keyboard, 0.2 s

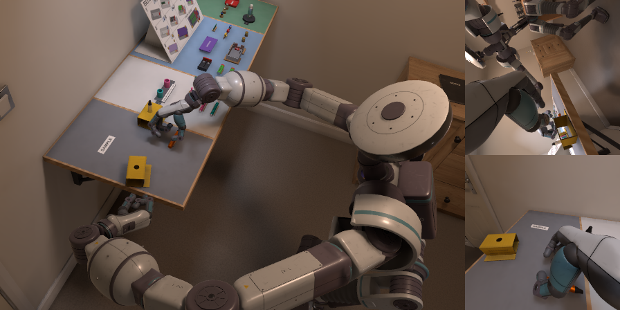R -83 1176 1002, -8 86 -50, -96 7 27, 23, tips 24 27 134, 25 87 136, 8 54 93. L -142 1151 714, -4 29 96, -100 2 -5, 7, tips 21 -39 153, 24 -78 154, 9 -54 93. Base. Camera 1222, 11 77 63, 99 -15 0

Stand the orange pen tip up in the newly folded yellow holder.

R> d20 f10 w31 i5 e1 j1 x1 index 0 -1 -1
